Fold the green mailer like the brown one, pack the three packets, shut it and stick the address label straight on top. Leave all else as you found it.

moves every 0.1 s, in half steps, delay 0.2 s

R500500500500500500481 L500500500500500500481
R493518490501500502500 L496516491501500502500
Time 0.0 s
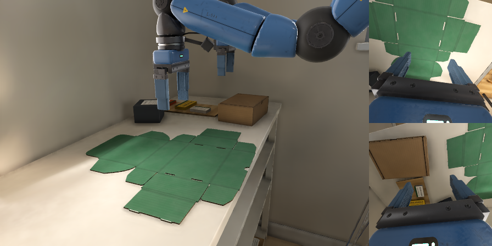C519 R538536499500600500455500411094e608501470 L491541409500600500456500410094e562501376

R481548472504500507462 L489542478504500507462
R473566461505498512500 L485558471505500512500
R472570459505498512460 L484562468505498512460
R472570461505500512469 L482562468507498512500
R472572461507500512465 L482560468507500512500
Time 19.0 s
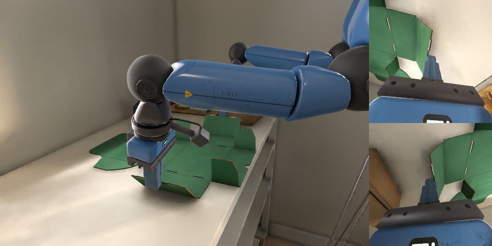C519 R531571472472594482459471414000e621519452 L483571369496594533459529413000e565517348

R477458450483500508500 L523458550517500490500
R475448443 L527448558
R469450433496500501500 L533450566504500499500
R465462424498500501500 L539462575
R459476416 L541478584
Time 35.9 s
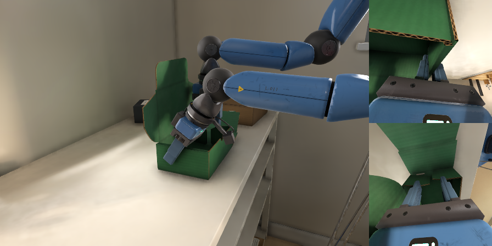C519 R517568444499600500591501459050e597511444 L487576401448584515459491409014e586521351

L492536492
L491550489
L491560489494498498507
L491558489494498498507
L493542490496498501507
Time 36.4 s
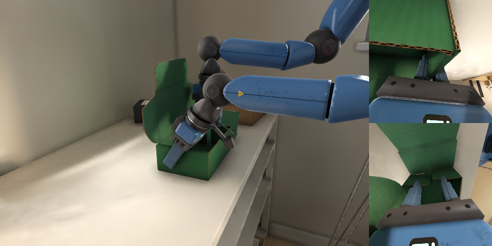C519 R517568444498600500591502459050e596510444 L487581400448584515459491409017e585521352

hold
hold
hold
R502474507499506498500 L492524492497498503490
R506434516498516499500 L492518492
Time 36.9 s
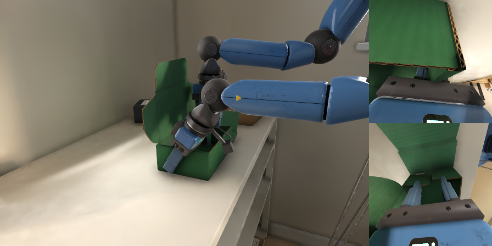C519 R517568444498600500591502459050e596510444 L487582400449585515459491409017e584521352

R504436537493540509500 L492516492
R510468555490566514496
R513490566489578516500
R513496570489580516493
R513500570489578516500
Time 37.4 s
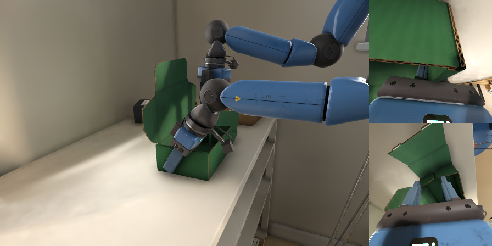C519 R521557457487599496557504418051e604514448 L487582400450585516459493409015e584521352

R511500570489578516500
R511500570489580516500
R513502570489578516496
R515516571487576515500
R514534568487568515500
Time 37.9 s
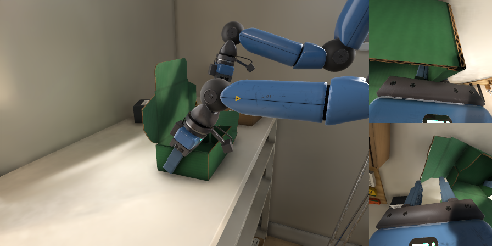C519 R525556475472596501493498400040e615518451 L487582400450585516459493409015e585521352

R509568548488544511500
R502588521488518507516
R486548477481504509500
R470496437473500513535
R466472428469500514500
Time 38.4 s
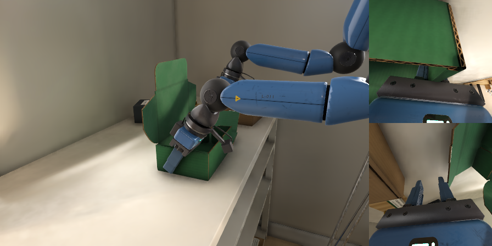C519 R526570481460592496460478411044e622519452 L487582400450585516459493409015e585521352

R469474433467498514500
R465482426465498515500 L494514492
R461490418465498515500
R461500416467498514500
R464510421471500513487
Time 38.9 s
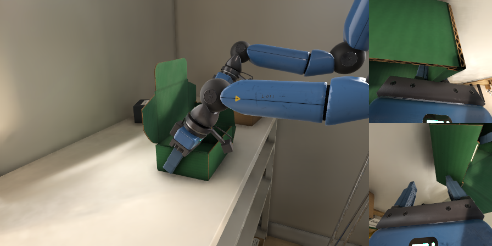C519 R518564463449581470464449422075e621519451 L487582400450585516459493409015e585521352

R465516426476500512500
R469518433483498508483
R479516457509498496500
R488514482535500485485
R491514493547500482500
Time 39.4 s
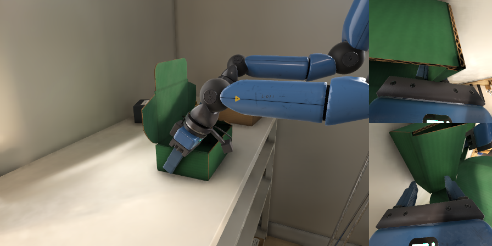C519 R510567445444573460468436430058e619519449 L487582400450585516459493409015e585521352

R492514498549502483492
R493520502550502485500
R493524504551502487493
R492532506553502490500
R490538507549502495496
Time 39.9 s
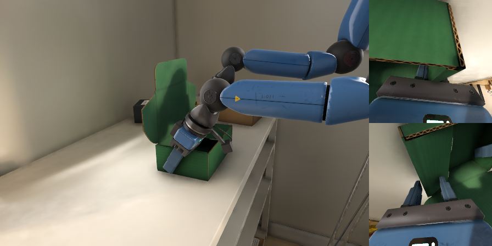C519 R509571445456590499460480410040e614518444 L487582400450585516459493409015e584521352

R490542514541502501497
R492544514532500505485
R496530515
R500512515504500501472
R503506518
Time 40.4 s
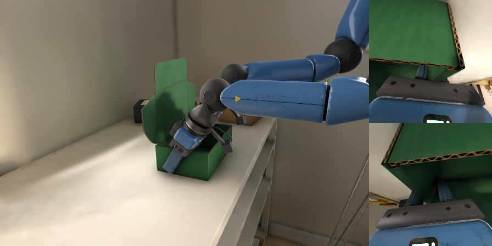C519 R507579448455585529459510409034e612517440 L487582400450585516459493409015e584521352

R505506518
hold
R501508511
hold
hold
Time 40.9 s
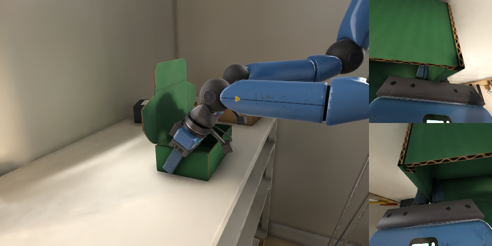C519 R508579449454584528459508409015e613518441 L487582400450585516460493409015e585521352

R501520511505500497507
R501534511
R503548513
R502560515505502495507
R504558514506500493507
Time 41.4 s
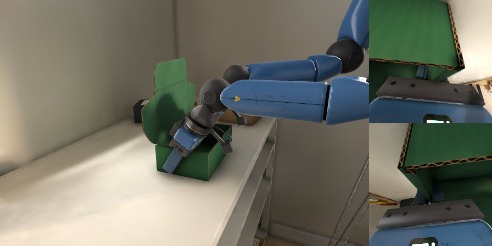C519 R508579450453584528459507409016e613517441 L487582400450585516460493409015e584521352

R503542513504500495507
R503540513
hold
hold
hold
R499526533504498499500 L492504514
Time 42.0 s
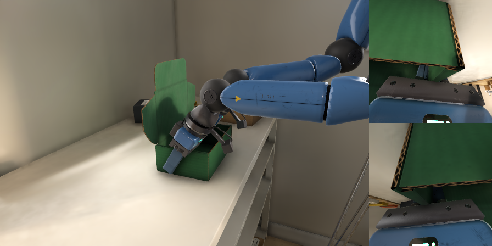C519 R508582450455585528459508409016e612517441 L487582400450585516460493409015e584521352

R496514553 L490492535
R492502573 L487480553492498506500
R491490583504498499500 L488476563
R492484589506498500507 L491476568495498505500
R496484588 L494480567495498505500
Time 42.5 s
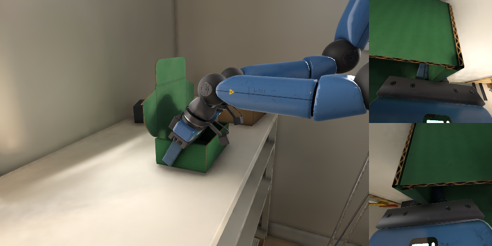C519 R506581464454585526462507408018e612518444 L485578414449585514461492408014e580521356

R497490584507500498500 L493488560493498502500
R495498577 L492496556493496502500
R493502569507500498507 L491500547
R496502557 L492502537
R500500537 L493500517
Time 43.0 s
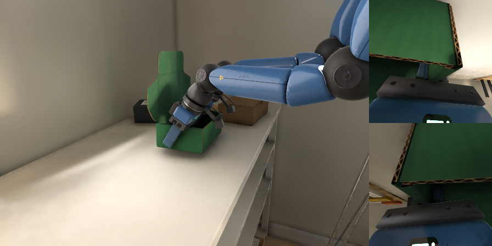C519 R504579480453585525464508407019e608516450 L484576430448584513463492407013e572517367

hold
L499498489
hold
B500500501
B501494506
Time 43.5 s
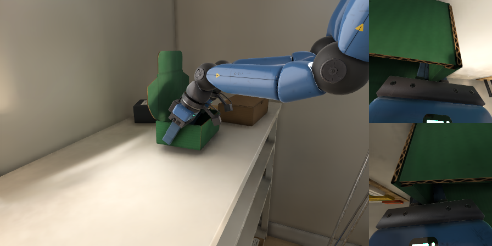C519 R503579484453585525464508407019e607515451 L484576433448584513463492407013e571516369

B502483517
B503471529
B504461540
B506453548
B507448554
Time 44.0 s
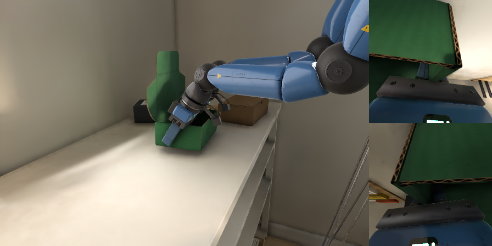C519 R498579483451585521474508404019e606515460 L484576431447584508473492404013e576516375

B508445558
B508444559
B508445558
R499500510506502500507 B507450553
B506456547
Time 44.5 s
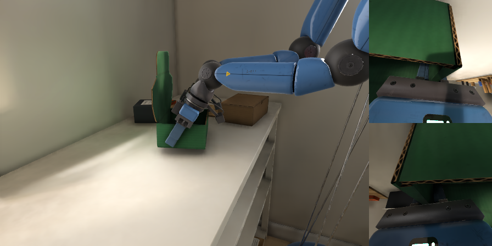C519 R489579481448585510493508401019e598515481 L486576427446584497493492401013e588516392

B504464538
B503474528
B502485516
hold
hold
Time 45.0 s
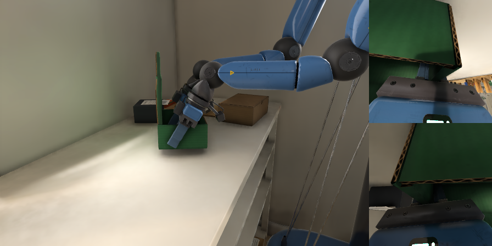C519 R483579479447585503506508400019e592515493 L487576426447584490506492401013e593516403

hold
hold
hold
hold
hold
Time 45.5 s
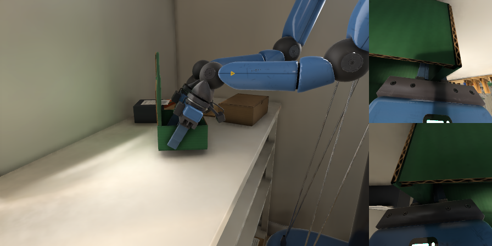C519 R483579478447585504506508401019e592515493 L487576424447584490506492400013e593516403

hold
hold
R501490496500500500500 L501502496502498499500
R501486498502502501500 L503506497503498497500
R498496499 L499512498
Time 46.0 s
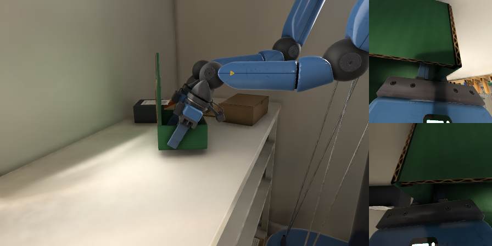C519 R483578478447585503506507400017e592515493 L487577425447585493506495400013e593516403

R495510503502500501500 L496520499
R493518502500498500507 L494524498
R494516500 L494522498494498498500
R496508501501500502500 L497514497
hold
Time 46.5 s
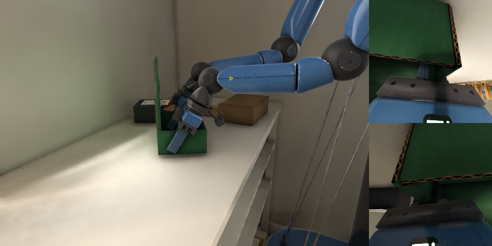C519 R482582479448585503506508401017e589514493 L487581425449586494506497400013e591515403

hold
hold
hold
hold
L500500500500500500500
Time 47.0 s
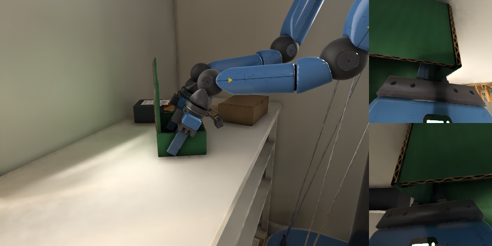C519 R482582479448585504506508400016e589514492 L486582425449586495506497400013e590515403

hold
hold
hold
R500502500501500502518 L500500500498500499521
hold
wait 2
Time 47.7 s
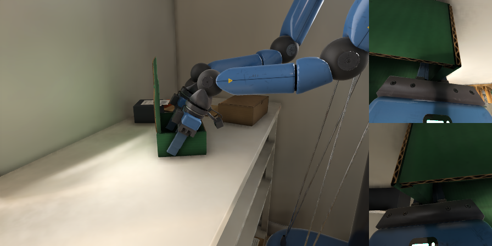C519 R482582479448585504506508400016e589514492 L486582425449586496506499400013e591515403

hold
hold
R502484501 L499482498493498502500
R502436501 L499434498491498502500
R500394506500498500500 L501394496
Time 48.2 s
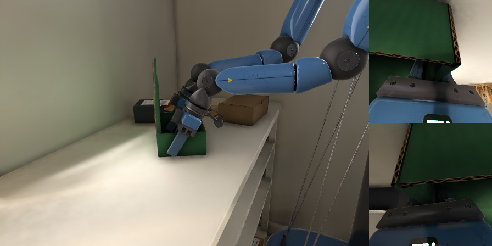C519 R482580479447585504506508401034e590515493 L486580425449586493506496400034e591515403

R503384518501494496503 L510382488
R509402540504486493509 L525396472500502500494
R516442577508474486500 L549424445
R520478607510464480517 L569448426501502498488
R521490618510462478500 L575460417501504496500
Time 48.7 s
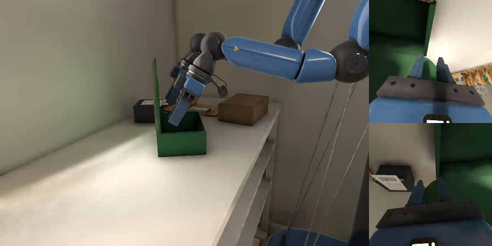C519 R484556488452588501518511402041e591515496 L492554419449585492506494400028e597518400

R523492619510460478508 L578464416501504496495
R523492617510460478500 L578464414501504498500
R525494617510460478508 L580464415501504498495
R525492619510460478500 L580464415501504496500
R524492621510460478507 L578464414501504496496
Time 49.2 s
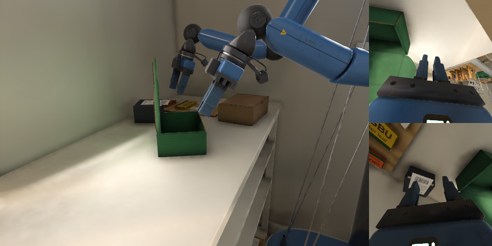C519 R491553524475597494559511420067e583512508 L516542394451587496501496400012e617522392

R523492619510460478500 L578464414
R522492621512460479508 L566470427499502498500
R524492621512460479500 L536486462
R521492602509468482500
R510496553505484489500 L500500500
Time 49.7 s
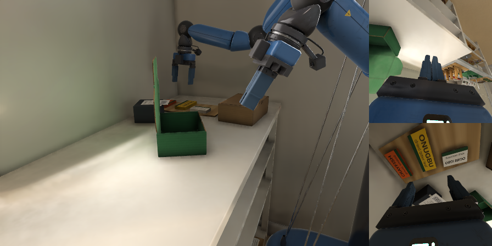C519 R497551557497600498586502448082e572502523 L531535377452588497499496400006e628522393

R501500513
hold
hold
hold
hold
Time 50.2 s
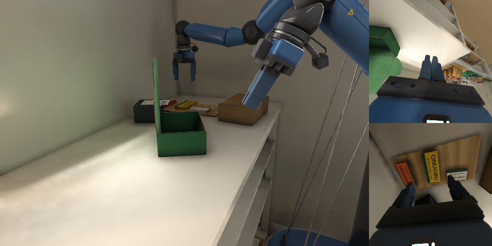C519 R498551561500600499588500452082e570498527 L531535377452588497499496400006e628522393

R502498501
R506496500 L502498499
hold
hold
hold
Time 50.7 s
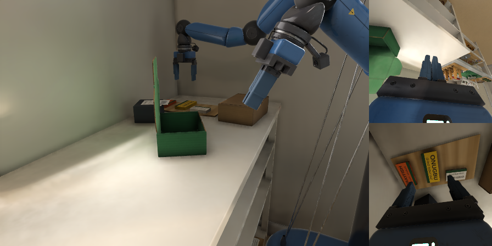C519 R499551561500600500588500452082e571499526 L531535377452588497499496400006e628522393

R500498500 L500500500
hold
R499506502e502508499 L500506500e498506499
R500520500e502522499 L500520500e498522499
R500536500e502538499 L500536500e500536500
R500546500e502544499 L500546500e502542501
